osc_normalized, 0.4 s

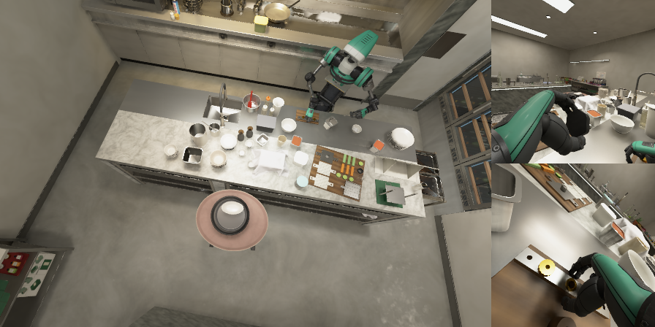R 579 42 25, 0 0 -100, 84 55 0, 44, tips 15 17 124, 24 76 125, 6 76 125, -10 40 67, -22 39 59. L 457 361 312, 52 -65 -55, -84 -26 -48, 48, tips 15 -13 124, 24 -76 125, 6 -75 125, -10 -43 55, -22 -42 51. Base. Camera 2076 363 1925, -30 -22 -93, -69 73 5

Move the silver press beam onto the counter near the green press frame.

[0.000, 0.000, 0.000, 0.000, 0.000, 0.000, 0.31, -0.001, 0.032, 0.000, 0.000, -0.034, -0.001, 0.000, -0.030, 0.001, 0.000, 0.000, 0.000, 0.000, 0.000, 0.000, 0.000, 0.000, 0.000, 0.000, 0.000, 0.000, 0.31, 0.000, 0.000, 0.000, 0.000, 0.000, 0.000, 0.000, 0.000, 0.000, 0.000, 0.000, 0.000, 0.000, 0.000, 0.000, 0.000, 0.000, 0.000]
